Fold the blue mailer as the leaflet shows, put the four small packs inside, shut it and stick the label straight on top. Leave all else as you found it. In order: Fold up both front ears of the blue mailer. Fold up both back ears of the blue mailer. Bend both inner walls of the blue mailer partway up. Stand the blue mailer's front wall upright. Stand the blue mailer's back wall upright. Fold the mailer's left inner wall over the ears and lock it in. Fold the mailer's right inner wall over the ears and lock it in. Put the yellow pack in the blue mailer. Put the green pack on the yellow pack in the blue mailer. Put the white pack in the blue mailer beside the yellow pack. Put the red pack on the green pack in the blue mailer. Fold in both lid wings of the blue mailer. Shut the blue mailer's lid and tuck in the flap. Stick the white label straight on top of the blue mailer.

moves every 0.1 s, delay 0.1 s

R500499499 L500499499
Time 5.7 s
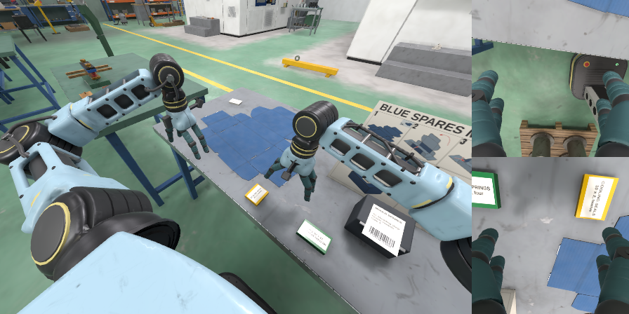C546 R540602319500600500421500561112t519434631i519566631m481566631r481434631e583556256 L459588348500600500580500439112t519566631i519434631m481434631r481566631e398557308 E537546

R500498498 L500498499
R500494498e499495501 L500494498e500494500
R500488498e499489500 L500488498e500488500
R500481499e499481500 L500481498e500481500
R500475499e499475501 L500474499e501475501
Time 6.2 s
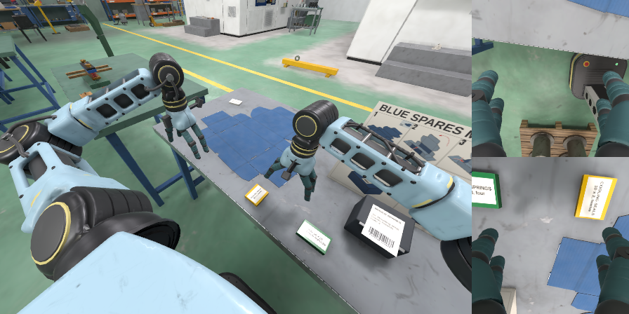C546 R540601319500600500421500561112t519434631i519566631m481566631r481434631e583556256 L459587348500600500579500439112t519566631i519434631m481434631r481566631e398557308 E537546

R500469499e499471501 L501468499e501472502
R500469498e499472501 L501468499e501472502
R501470498e499474501 L501470498e501474502
R501474498e499477501 L500475498e501477501
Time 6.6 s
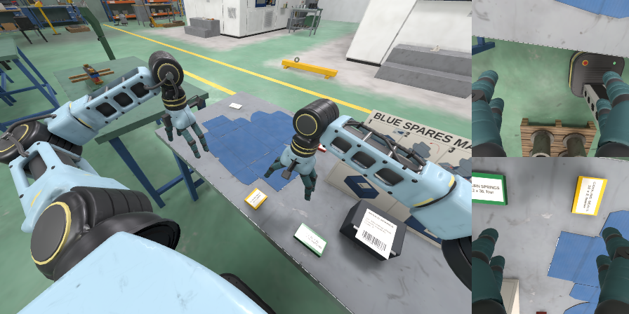C546 R540600319500600500421500561112t519434631i519566631m481566631r481434631e583555256 L459586348500600500579500439112t519566631i519434631m481434631r481566631e399557309 E537546

R501477499e499479501 L500477498e500478500
R500478499e499478501 L500477499e500478500
R500478499e499478501 L500478499e500478500
R500479499e499479501 L500479498e501478500
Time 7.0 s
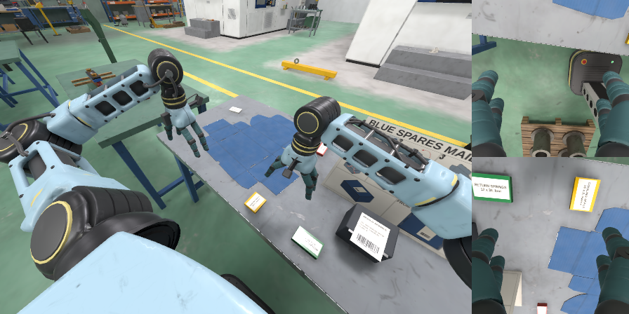C546 R540599319500600500421500561112t519434631i519566631m481566631r481434631e583555256 L459585348500600500579500439112t519566631i519434631m481434631r481566631e399556309 E537546

R500477498e499478500 L500478498e500478500
R500476498e499477500 L500476498e500477500
R500473498e499475500 L500473499e501474501
R500472498e499472501 L500471498e501472501
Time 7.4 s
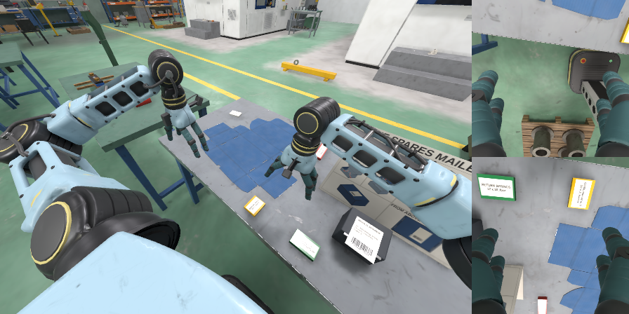C546 R540600319500600500421500561112t519434631i519566631m481566631r481434631e583555256 L459586348500600500579500439112t519566631i519434631m481434631r481566631e399557309 E537546

R500471499e499472501 L500470499e501471501
R500473499e499473501 L500472498e501473500
R500473499e499473501 L500473498e500473500
R500474498e499474500 L501474498e500473500
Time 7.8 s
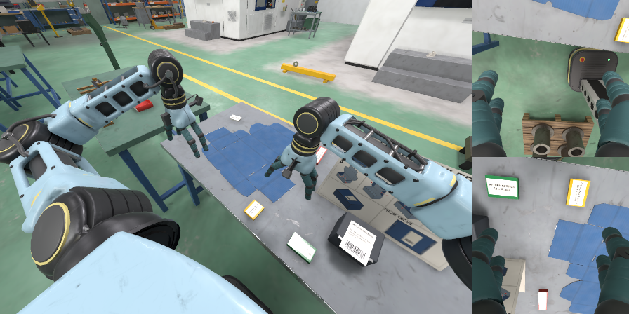C546 R540600319500600500421500561112t519434631i519566631m481566631r481434631e583555256 L459586348500600500579500439112t519566631i519434631m481434631r481566631e399557309 E537546

R500472498e499472500 L501472498e500471500
R501470498e499471500 L500470499e500470501
R501471498e499472500 L500471499e500471500
R500473498e499472500 L500473498e500471500
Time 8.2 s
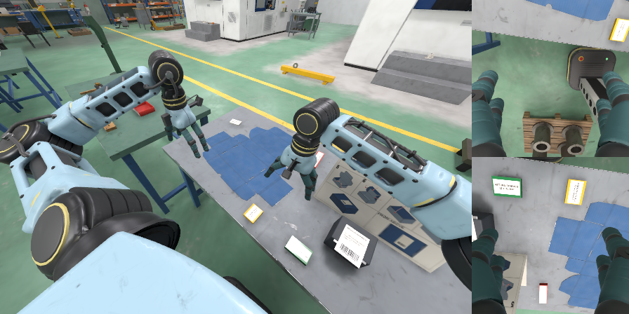C546 R540600319500600500421500561112t519434631i519566631m481566631r481434631e583556256 L459586348500600500579500439112t519566631i519434631m481434631r481566631e399557309 E537546

R500477498e499474500 L500477498e499472499
R500483498e499480500 L500483498e499478499
L500489499
hold
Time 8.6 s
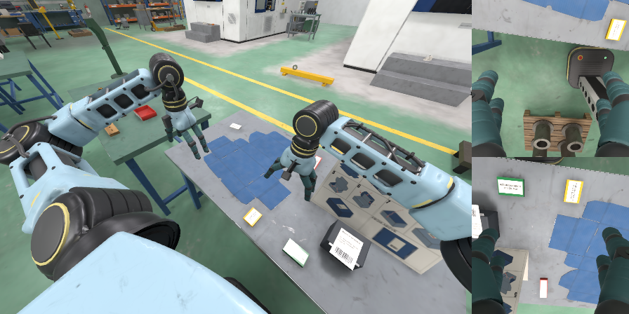C546 R540602319500600500421500561112t519434631i519566631m481566631r481434631e583556256 L459588348500600500579500439112t519566631i519434631m481434631r481566631e399557308 E537546

hold
hold
hold
hold
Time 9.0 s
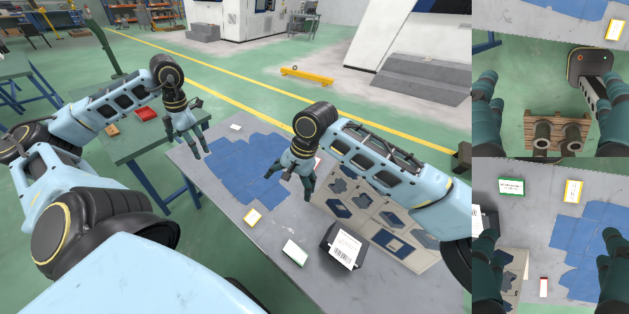C546 R540602319500600500421500561112t519434631i519566631m481566631r481434631e583557256 L459588348500600500579500439112t519566631i519434631m481434631r481566631e398557308 E537546

E493501
E471503
E438506
L501499498 E408509
E390511
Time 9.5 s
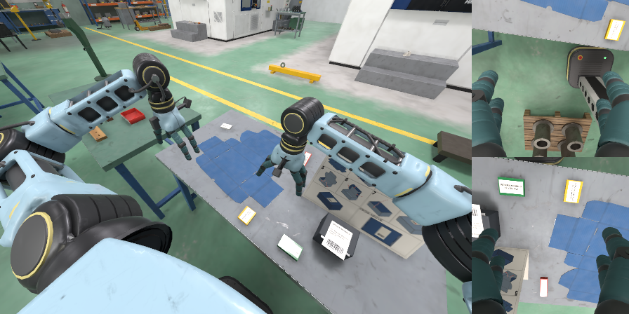C547 R530602323500600500415500552112t519434631i519566631m481566631r481434631e580556265 L447588343500600500585500448112t519566631i519434631m481434631r481566631e391557297 E531547

L501499498 E392510
E413508
R501499499 E447505
hold
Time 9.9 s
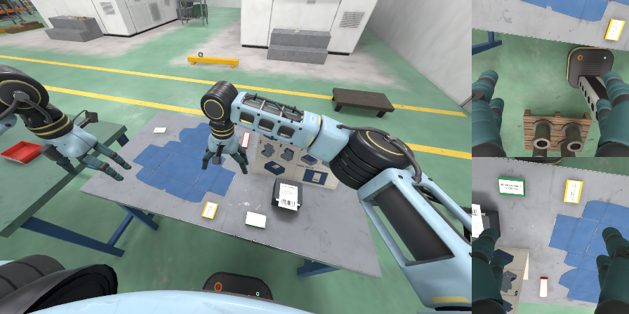C549 R486601328500600500400500510112t519434631i519566631m481566631r481434631e556555298 L403587310500600500600500490112t519566631i519434631m481434631r481566631e372556244 E505549

hold
hold
hold
hold
hold
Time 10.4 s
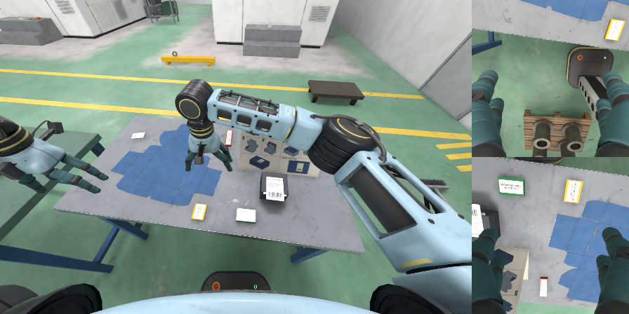C550 R478601327500600500400500501112t519434631i519566631m481566631r481434631e550555302 L396587301500600500600500499112t519566631i519434631m481434631r481566631e371556233 E500550

hold
B500503499
B501509497
B502515496
B503521494
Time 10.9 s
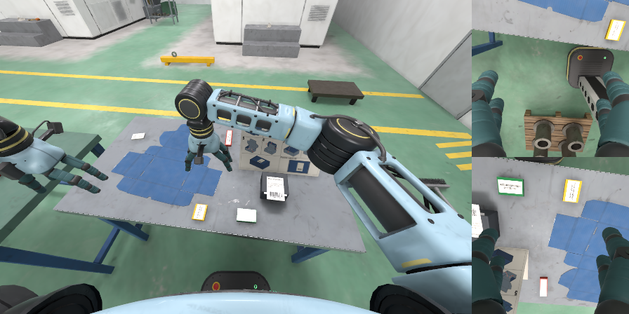C550 R477601327500600500400500501112t519434631i519566631m481566631r481434631e549555303 L395586301500600500600500499112t519566631i519434631m481434631r481566631e371556233 E500550

B503527493
B504532491
B504536490
B505541489
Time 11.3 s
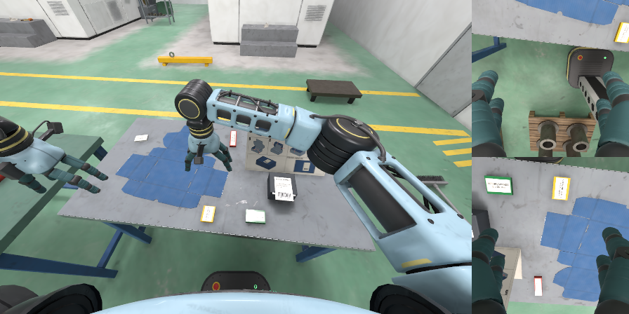C550 R478601327500600500400500501112t519434631i519566631m481566631r481434631e551555302 L396587301500600500600500499112t519566631i519434631m481434631r481566631e373556232 E500550

B505545487
B506548486
B507551485
B507555485
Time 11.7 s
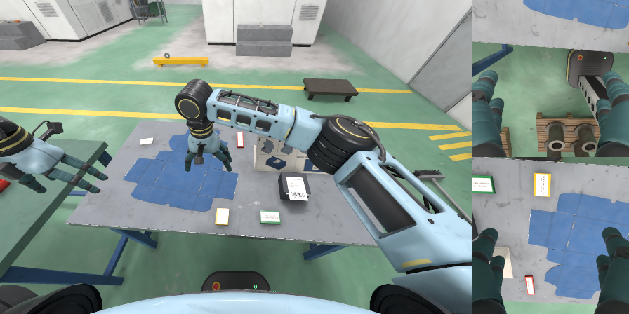C550 R478601327500600500400500501112t519434631i519566631m481566631r481434631e552555303 L396586301500600500600500499112t519566631i519434631m481434631r481566631e374556232 E500550

B507557484
B507558484
B507559484
B507559483
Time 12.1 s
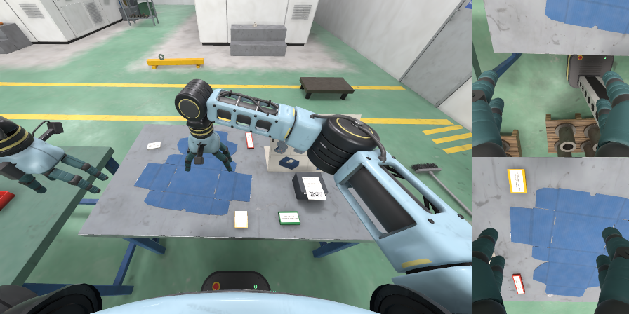C550 R478601327500600500400500501112t519434631i519566631m481566631r481434631e553555302 L396587301500600500600500499112t519566631i519434631m481434631r481566631e375556232 E500550

B508559483
B508558483
B507557484
B506555485
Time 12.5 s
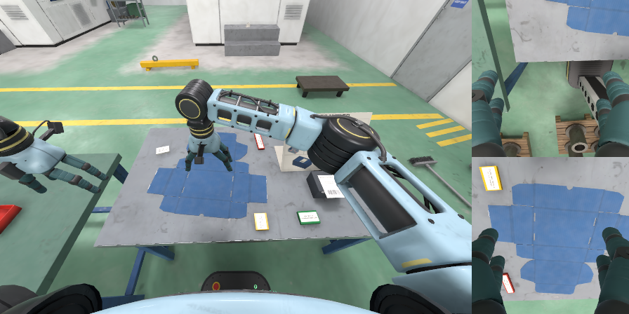C550 R478601327500600500400500501112t519434631i519566631m481566631r481434631e553555302 L396587301500600500600500499112t519566631i519434631m481434631r481566631e375556232 E500550

B506553485
B506549486
B506545487
B506541489
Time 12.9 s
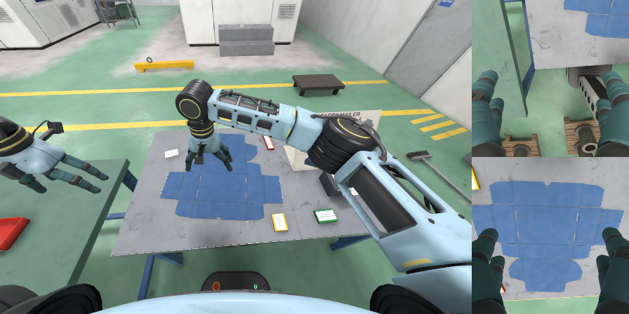C550 R478601327500600500400500501112t519434631i519566631m481566631r481434631e553555303 L396587301500600500600500499112t519566631i519434631m481434631r481566631e375556233 E500550

B505537490
B504533491
B503527492
B502521494
